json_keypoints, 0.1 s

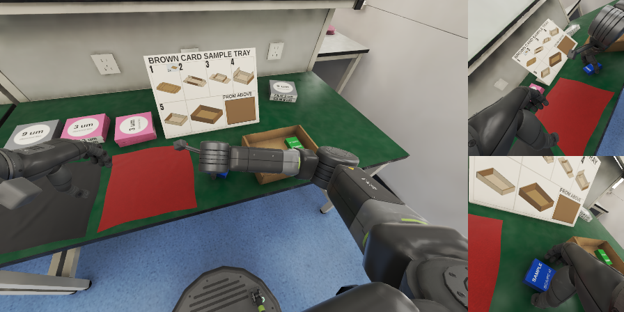R 501 -99 22, 5 8 -100, 82 -57 0, 76, tips 15 2 124, 21 92 125, 4 92 125, -13 93 122, -27 93 108. L 427 196 192, 9 -5 -100, -88 47 -10, 59, tips 15 -10 124, 21 -84 125, 4 -84 125, -13 -84 121, -28 -87 109. Base. Head -17 43. Camera 147 -24 536, 58 -22 -78, -29 -95 5
{"right": {"points": [494.5, -108.7, 141.3, 461.7, -71.9, 21.9, 540.2, -126.6, 21.8], "thumb": [14.9, 1.5, 124.3], "index": [21.3, 92.0, 125.5], "middle": [3.9, 92.5, 125.3], "ring": [-12.6, 92.9, 121.8], "little": [-27.1, 93.0, 107.8]}, "left": {"points": [417.1, 201.6, 311.0, 393.0, 214.7, 187.8, 461.8, 177.5, 195.4], "thumb": [14.7, -10.2, 124.4], "index": [21.2, -83.7, 125.5], "middle": [3.6, -83.9, 125.3], "ring": [-12.5, -84.2, 121.2], "little": [-28.0, -86.6, 109.2]}, "base": [0.0, 0.0, 0.000], "head": [-0.301, 0.750]}

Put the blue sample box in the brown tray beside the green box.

{"right": {"points": [494.5, -109.1, 136.3, 461.9, -72.2, 16.9, 540.3, -126.8, 16.9], "thumb": [14.5, 1.1, 124.3], "index": [21.3, 91.8, 125.5], "middle": [3.9, 92.7, 125.6], "ring": [-12.7, 93.5, 121.8], "little": [-27.2, 94.0, 107.7]}, "left": {"points": [417.2, 201.7, 310.9, 393.0, 214.9, 187.7, 462.1, 177.6, 195.3], "thumb": [14.8, -10.0, 124.4], "index": [21.2, -83.9, 125.5], "middle": [3.6, -83.6, 125.4], "ring": [-12.5, -84.1, 121.3], "little": [-27.9, -86.0, 109.2]}, "head": [-0.303, 0.750]}
